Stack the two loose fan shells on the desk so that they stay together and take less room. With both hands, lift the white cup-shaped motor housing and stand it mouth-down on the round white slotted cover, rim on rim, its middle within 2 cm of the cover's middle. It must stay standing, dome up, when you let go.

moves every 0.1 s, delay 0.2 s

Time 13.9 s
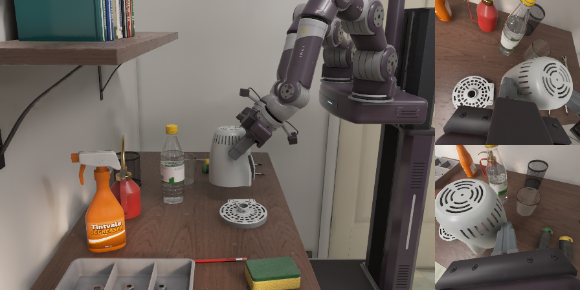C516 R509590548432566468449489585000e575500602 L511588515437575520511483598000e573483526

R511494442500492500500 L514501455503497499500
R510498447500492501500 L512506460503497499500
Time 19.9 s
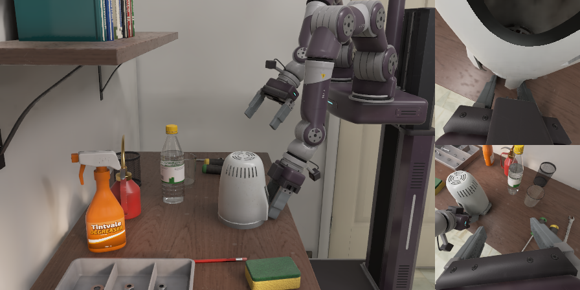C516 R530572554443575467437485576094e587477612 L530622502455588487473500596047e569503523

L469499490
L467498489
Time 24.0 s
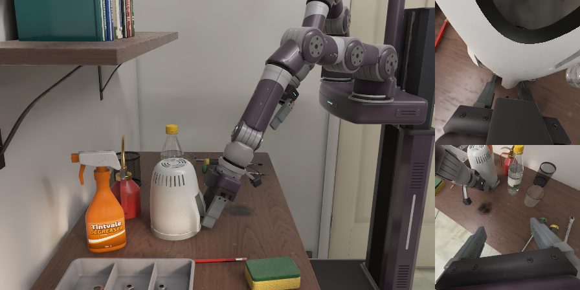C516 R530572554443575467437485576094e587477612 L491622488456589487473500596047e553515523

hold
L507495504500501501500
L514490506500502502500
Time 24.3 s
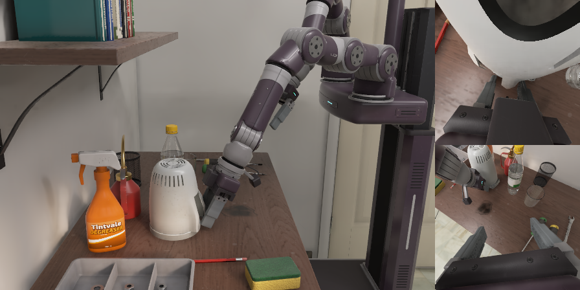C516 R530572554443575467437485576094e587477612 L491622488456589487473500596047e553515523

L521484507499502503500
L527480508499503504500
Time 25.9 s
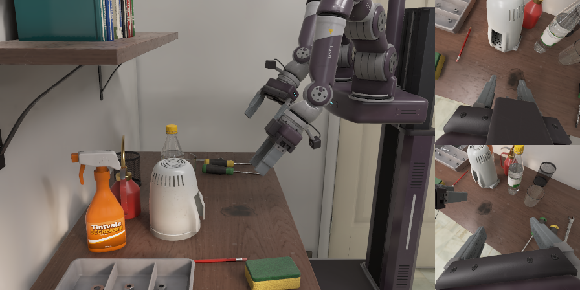C516 R530573554443575467437485576094e587477612 L523591498439579492486500599047e576479523

hold
hold
hold
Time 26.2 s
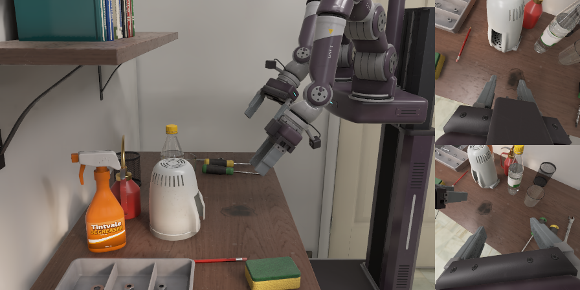C516 R530572554443575467437485576094e587477612 L523591498439579492486500599047e576479523

hold
hold
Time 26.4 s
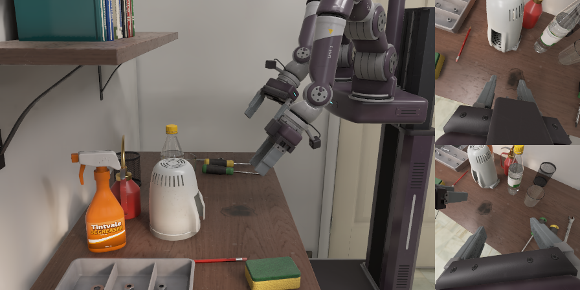C516 R530573554443575467437485576094e587477612 L523591498439579492487500599047e576479523

hold
hold
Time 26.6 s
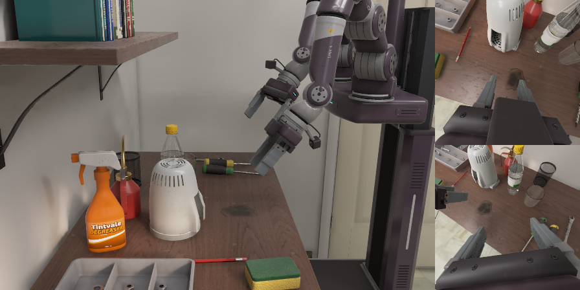C516 R530573554443575467437485576094e587477612 L523591498439579492487500599047e576479523

hold
hold
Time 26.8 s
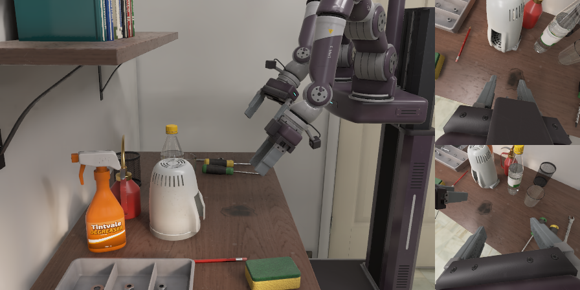C516 R530573554443575467437485576094e587477612 L523591498439579492487500599047e576479523

hold
hold
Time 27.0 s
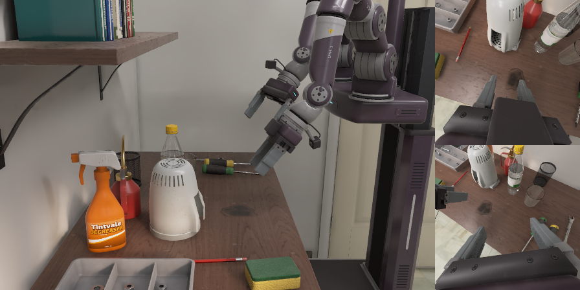C516 R530573554443575467437485576094e587477612 L523591498439579492487500599047e576479523

done
